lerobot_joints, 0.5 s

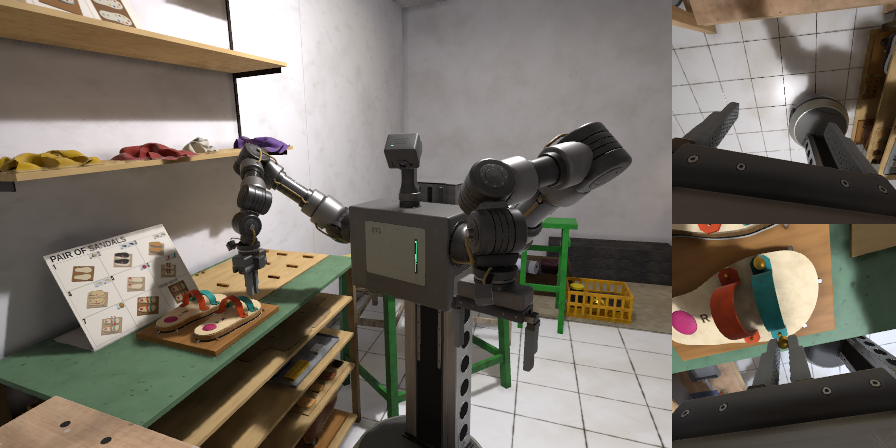R joints -35 139 39 129 -60 24 57, 416 -330 101, 0 -1 -100, -95 -32 1, 13. L joints -25 137 29 105 -72 39 134, 456 440 191, 0 0 -100, 0 -100 0, 110. Torso joints 612. Base. Camera 1094 709 568, -70 -68 -22, -69 72 -5
{"right_j1.pos": -35.4, "right_j2.pos": 138.9, "right_j3.pos": 39.2, "right_j4.pos": 128.6, "right_j5.pos": -59.7, "right_j6.pos": 24.1, "right_j7.pos": 57.2, "right_grip.pos": 12, "left_j1.pos": -24.7, "left_j2.pos": 137.2, "left_j3.pos": 28.5, "left_j4.pos": 105.2, "left_j5.pos": -71.8, "left_j6.pos": 38.5, "left_j7.pos": 133.8, "left_grip.pos": 100, "t1.pos": 612.3, "forward.pos": 0.0, "left.pos": 0.0, "turn_left.pos": 0.0}

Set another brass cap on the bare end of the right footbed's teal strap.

{"right_j1.pos": -40.2, "right_j2.pos": 138.6, "right_j3.pos": 42.9, "right_j4.pos": 128.3, "right_j5.pos": -60.5, "right_j6.pos": 21.6, "right_j7.pos": 58.6, "right_grip.pos": 0, "left_j1.pos": -24.8, "left_j2.pos": 137.3, "left_j3.pos": 28.5, "left_j4.pos": 105.0, "left_j5.pos": -71.8, "left_j6.pos": 38.7, "left_j7.pos": 133.7, "left_grip.pos": 100, "t1.pos": 611.9, "forward.pos": 0.0, "left.pos": 0.0, "turn_left.pos": 0.0}
